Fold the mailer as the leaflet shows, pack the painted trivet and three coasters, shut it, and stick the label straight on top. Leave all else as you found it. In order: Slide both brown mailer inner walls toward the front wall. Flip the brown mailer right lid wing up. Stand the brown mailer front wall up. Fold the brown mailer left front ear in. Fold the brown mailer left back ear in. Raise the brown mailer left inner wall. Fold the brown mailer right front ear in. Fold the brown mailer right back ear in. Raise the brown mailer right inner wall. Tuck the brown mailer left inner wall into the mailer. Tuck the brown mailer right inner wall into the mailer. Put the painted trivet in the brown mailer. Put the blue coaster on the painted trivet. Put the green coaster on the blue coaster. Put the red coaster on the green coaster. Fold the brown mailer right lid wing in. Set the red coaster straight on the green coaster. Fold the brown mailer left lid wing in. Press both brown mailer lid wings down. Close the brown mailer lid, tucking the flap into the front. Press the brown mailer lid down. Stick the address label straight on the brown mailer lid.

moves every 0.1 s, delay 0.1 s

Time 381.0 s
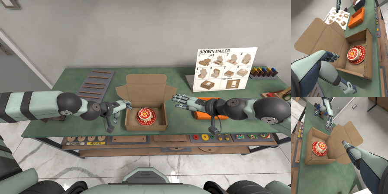C552 R547616318488598513431483570024t547587562i522620582m503629586r485622582e624568252 L472627321507599508435511424081t513514601i518410604m503407604r489407600e390556281 E500552

hold
hold
hold
Li500499499m500501500
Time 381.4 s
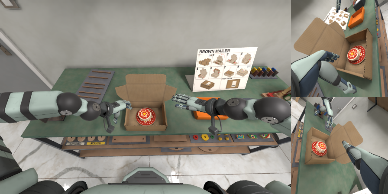C552 R547616318488598513431483570024t547587562i522620582m503629586r485622582e624568252 L472627321507599508435510424081t513514601i518410604m503407604r489407600e390556281 E500552

Lt500498501i500500499m500502501r500501501
Lt500497501i500501500m500503501r500502502
Lt500497502r500503502
Lm500502501
hold
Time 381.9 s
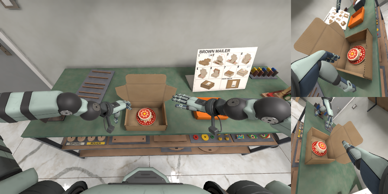C552 R547616318488598513431483570024t547587562i522620582m503629586r485622582e624568252 L472627321507599508435510424081t513512603i517414605m503409605r489409602e390556281 E500552

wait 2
Rt502498501i500499501
Rt515484510i499492508m500495505r500498502
Rt518460526i497483516m500485512r502491509
Rt501435538i496475519m500471517r503482515
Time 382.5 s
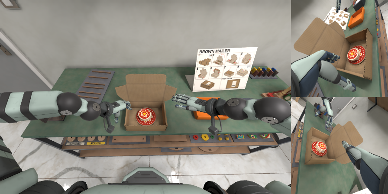C552 R547616318488598513431483570026t550585564i522619583m503628587r485621582e624568252 L472627321507599508435510424081t513511603i517414605m503410605r489409602e390556281 E500552

Rt465422535i496476516m500469514r504474517
Rt451436521i498483509r502482511
Rt462460506m500487503r502485506
Rt482480497r501492503
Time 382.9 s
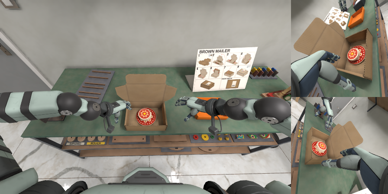C552 R547616318488598513431483570072t535509606i518592603m503595604r489598599e624568252 L472627321507599508435510424081t513511603i517414605m503410605r489409602e390556281 E500552

Rt491492497
R496493504503499506500t494499500i500496501m500495500r500495501 L506502501t500492501i500502500m500503500r500504500
R491481513508497516500r500496500 L518506504500499501500t500489501i500505500m500507500r500508500
R489471521511495524500 L529509507499498501500t500487501i500508500m500510500r500510500
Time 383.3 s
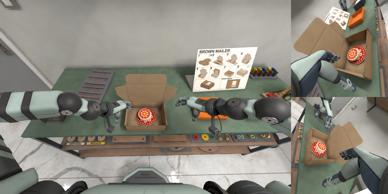C552 R546615319485598514431479569080t514490603i518589604m503589605r490590602e624568251 L473627322507599508435510424081t513509604i517415606m503411605r489410602e391555282 E500552

R488466526512494527500 L535510508499497501500t500488500i500506499m500511500r500511500
R486467529513494527500 L535513509499497501500t500488500m500511500r500511500
R483470530513495527500 L533516510499498501500t500488500i500504499m500511500r500511500
R485475532510496521500 L528520513499498501500t500488500i500506499m500512500r500511500
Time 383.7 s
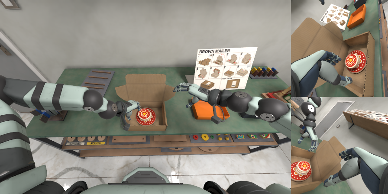C552 R540601330450582527440444557080t512492604i518586605m503586605r490586602e624571249 L486632325505600506438508422057t513494604i517425606m503423605r489423602e407553296 E500552

R490482537505498511500 L523525518498498502500t500495500i500509500m500512500r500511500
R494488540 L518528520497498503500t500497500i500511500m500505500r500505500e529521517
R495492539 L513528519497498503500t500498500i500505500m500505500r500505500
R492500531 L507525513498498502500t500497500i500505500m500503500r500503500
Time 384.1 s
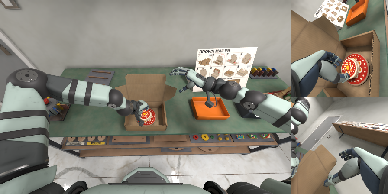C552 R536593346435568532450429549080t512492604i518586605m503586605r490586602e621569262 L497643332501600502440503420037t513485605i517433605m503436605r489436602e422559304 E500552

R486512519 L502520505m500502500r500503500
R480523509e488510523 L499515499t501488498i500508499m500504499
R478530503 L498511498t500499500i500502500m500501500
R483524500 L499507499
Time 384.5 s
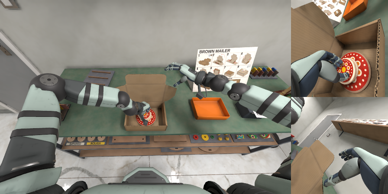C552 R530597356435568532450429549080t512492604i518586605m503586605r490586602e615569272 L499652335499600500442500419029t513481604i517439605m503439605r489439602e427565307 E500552

R492512499 Lt499505501
hold
Lt500503500i501497500m500499500
hold
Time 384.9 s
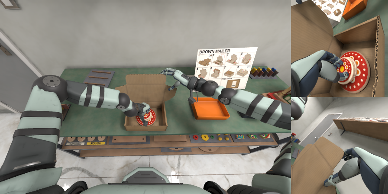C552 R526604356435568533450429549080t512492604i518586605m503586605r490586602e613572276 L500654336500600501442501419027t513480604i517441605m503440605r489439602e427566307 E500552

L498503498i501497500
L498505498t500502500i500497501
L498508498
L498511498
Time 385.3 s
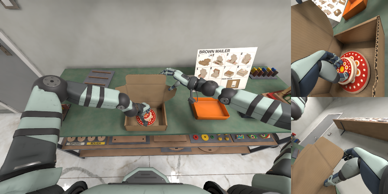C552 R526604356435568533450429549080t512492604i518586605m503586605r490586602e613572276 L500654336500600501442501419029t513482604i518440605m503440605r489439602e427567307 E500552

L498514498m500499501
L497515498t500501501
L497516497i500497501
Lt501495500i500501500m500501500
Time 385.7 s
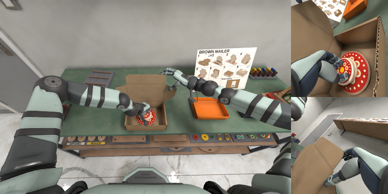C552 R527604357435568533450429549080t512492604i518586605m503586605r490586602e613572278 L500654337501600502442502419030t512483604i517442605m503440605r489439602e428567308 E500552

Lt501490499i500503500m500502500
hold
Lt501491499i500502500
R499500501504498500500 L496517497t501492499i500501500
R499500500511494500500 Lt501494500i501500500m500499500
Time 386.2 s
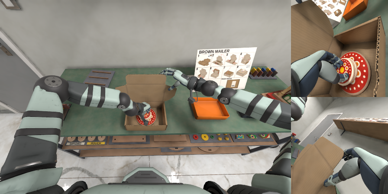C552 R527604357435568533450429549080t512492604i518586605m503586605r490586602e613572278 L500654338501600501442501419029t512483604i517443605m503442605r489439602e428567309 E500552

R500501500515491500500 Lt501495500i500499500
R500502500517490500500 Lt501496500
R499502499515489499500 L496517496
R498502498511488496500 Lt501494500
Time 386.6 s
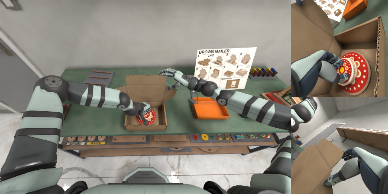C552 R526604357431561538445421528080t513492604i518586605m503586605r490586602e612575280 L500654338500600501442501419029t512484604i517442604m503442605r489439602e428567309 E500552

R497502497509487494500 Lt501492499i500501500
R495502496508487494500t497501500 Lt502491499i500502500m501500500
R495503495509487493500
R496503494511486492500t495501500 Lt502490499m500501500
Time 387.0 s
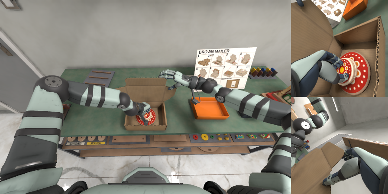C552 R526605355428561534437423506080t516492604i517587605m503586605r490586602e610574283 L500654338500600501442501419029t512483604i517442604m503441604r489439602e428567309 E500552

R496504493512484492500t494501500i502499501
R495505493512484492500t492501500
R494506493511485488500t491501500
R493508494509487482500t490502500i502496502
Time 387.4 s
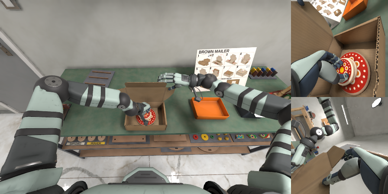C552 R525605352428563528431431480080t517492604i517589604m503586605r490586602e607571286 L500654338500600501442501419028t511483604i517442604m503442604r489439602e428567309 E500552

R492508495509488479500t490501499i503496501 Lt502491499m500499500
R492509495509488478500t489501499i503495502
R492511497508491477500t488500499 Lt502492499
R491512499507497478500t488500499i504494502
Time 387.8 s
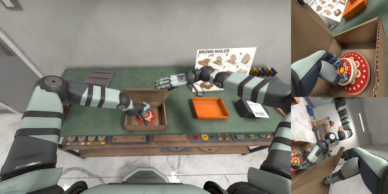C552 R523608348442578525421454459080t516493604i515589604m503586605r490586602e601559290 L500654338500600501442501419029t511483604i517442604m503442604r489439602e428567309 E500552

R491511500507501479500t489500499i505494502e481469502
R492510501507502479500t491501499e480471501 Lt502490499
R498503502t492502499 Lt502489499i501503500m500501500
R506493503499499502500
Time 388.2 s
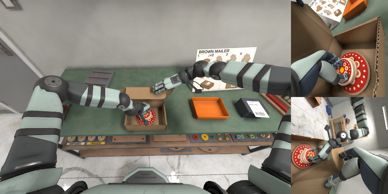C552 R522611348466588532412482456080t511491604i518584606m503586605r490586602e593546291 L500654338501600501442501419029t511483604i517442604m503442604r489439602e428567309 E500552

R513485503495498514500t496502500i502499501 L496517497
R518480502494497518500t499501500
R516483502496498514500t504499500i500499500 Lt501492499i500503500m500499500
R509491501498499507500t507499501 Lt501493499
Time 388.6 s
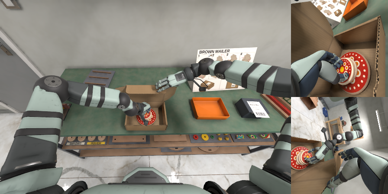C552 R526605348454584527416469455078t505494603i520584606m503586605r490586602e599550288 L500654338501600501442501419028t512483604i518441605m503443604r489439602e428567309 E500552

Rt507498501i499502499 Li500501500
Ri499504499 Lt501493499
Ri499506498 Lt501492499i500502500
Ri499506498 Lt501489499i500504500m500501500
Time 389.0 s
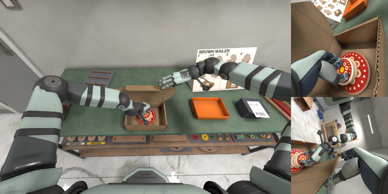C552 R528603348448582526419463455078t512492604i519581607m503586605r490586602e601553287 L500654338501600501442501419029t512483604i518442604m503442604r489439602e428567308 E500552

Ri499505498 Lt501487499i500505500
R500501503i500505498 Lt502486498m500502500
R500502503 Lt502487498m500501500
Ri500505498 Lt501490498i500503499
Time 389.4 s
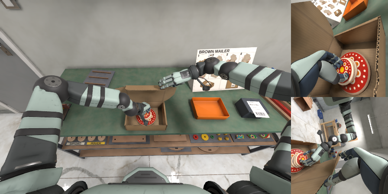C552 R528603348448582526419463455080t513492604i517584606m503586605r490586602e601553287 L500654338501600501442502419028t512483604i518442605m503442604r489439602e428567309 E500552

Lt501494500i500502500m500498501
Lt501496500i500501500
R500501500499501500500t500503501i500503499m500499500r500499500 Lt501498501i500500501
R502502499493507505500t500506501i501498500m500495500r500495500 Lt501499501i500499501m500497501
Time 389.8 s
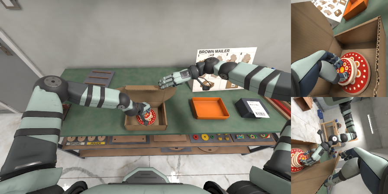C552 R528603348448582526419463455080t513492604i517586605m503586605r490586602e601553288 L500654338501600501442502419025t512480603i518442604m503443604r489439602e428567308 E500552

R506504498486514511500t500510500i501494500m500492500r500492500 Lt501500501
R509506497483517513500t500511500i500490500m500489500r500489500
R510505496482518514500t500509499m500489500r500489500
R509504496482518514500t500503500i500493499m500495500r500495500 Lt501501501
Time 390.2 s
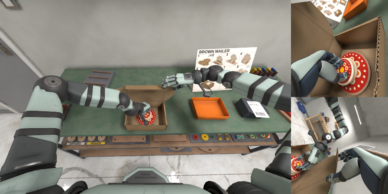C552 R531605347441578521419444480061t513503605i517578606m503577605r490577602e607560284 L500654338501600501442502419026t512480604i517442605m503442605r489439602e428567308 E500552

R508503496483518514500t500504500i500497500m500495500r500495500 Li500498501
R508503497483518514500t500503500i500496500
R508503497482518514500t500503500i500499500m500499500
R508503497482518514500t501513499i500492500m500497500
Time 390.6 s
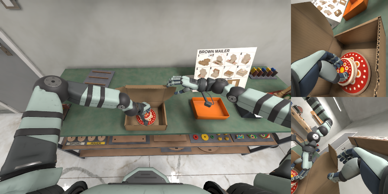C552 R534606345430569519433428517051t513508605i517573605m503571605r490571602e615569275 L500654338501600501442502419026t512480604i517442605m503442605r489439602e428567308 E500552

R507501497483518514500t501516498i500491499m500495499
R507501497483518514500t500499500i500498500m500499500
R507501497482518514500
R507500498482518514500
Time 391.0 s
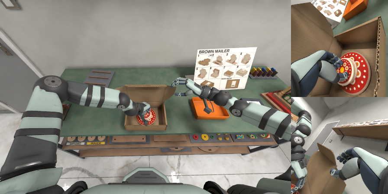C552 R537606343422559522458425551038t513517604i517567605m503568605r490570602e619574267 L500654338501600502442502419026t512481604i517443605m503442605r489439602e428567309 E500552

R507500499483518514500
R507499500483518514500
R507499500482518514500
R506499501482517514500
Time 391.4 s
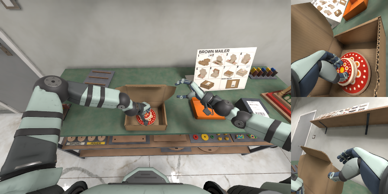C552 R541605343417548530491436577047t513509605i517569605m503570605r490570602e622577259 L500654338501600502442502419026t512481604i517443605m503442605r489439602e428567309 E500552

R506499502482517514500
R506498503482518514500
R505497504483518513500
R505498505483518513500
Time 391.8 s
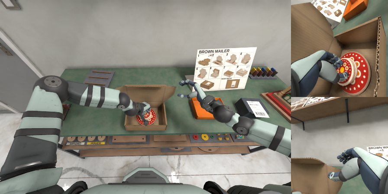C552 R544604344417539540524461589047t513509605i517569605m503570605r490570602e623577255 L500654338501600502442502419026t512480604i517442605m503441605r489439602e428567309 E500552

R505498506482518514500
R505498507482518514500
R505500508483517513500
R505510509489513508500e497500509 Le500510501
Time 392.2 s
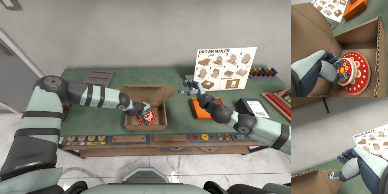C552 R546603346421534552552492585047t513509605i517570605m503570605r490570602e623575256 L500654338501600502442502419026t512480604i517442605m503441605r489439602e428567309 E500552

R506522509496507503500
R506538510499503501500
R505547511500502500500
R504550511499502500500
